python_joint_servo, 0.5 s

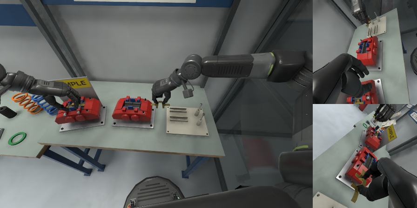R joints 106 44 -110 109 105 -41 -23, 437 -82 198, 10 -2 -99, 20 98 0, 6, tips 15 32 124, 16 62 126, 7 46 63, -10 42 56, -22 42 50. L joints 62 68 -46 102 107 -79 -40, 425 299 239, 1 0 -100, -34 94 -1, 20, tips 15 -29 125, 21 -64 126, 4 -64 125, -12 -65 122, -28 -67 109. Torso joints 334. Base. Head -8 48. Camera 77 -10 604, 65 -9 -75, -14 -99 0
right.servo_j([1.854, 0.770, -1.918, 1.907, 1.838, -0.715, -0.393])
right.gripper.move(0.006)
right.move_thumb(0.015, 0.032, 0.124)
right.move_index(0.016, 0.062, 0.126)
right.move_middle(0.007, 0.046, 0.063)
right.move_ring(-0.010, 0.042, 0.056)
right.move_little(-0.022, 0.042, 0.050)
left.servo_j([1.076, 1.193, -0.799, 1.782, 1.864, -1.386, -0.695])
left.gripper.move(0.020)
left.move_thumb(0.015, -0.029, 0.125)
left.move_index(0.021, -0.064, 0.126)
left.move_middle(0.004, -0.064, 0.125)
left.move_ring(-0.012, -0.065, 0.122)
left.move_little(-0.028, -0.067, 0.109)
torso.move(0.334)
base.move(0.000, 0.000, 0.000)
head.move(-0.141, 0.836)

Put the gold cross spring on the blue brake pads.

right.servo_j([1.733, 0.402, -1.822, 1.489, 1.999, -0.785, -0.426])
right.gripper.move(0.000)
right.move_thumb(0.016, 0.046, 0.120)
right.move_index(0.018, 0.048, 0.121)
right.move_ring(-0.011, 0.042, 0.057)
left.servo_j([1.073, 1.195, -0.800, 1.783, 1.865, -1.383, -0.696])
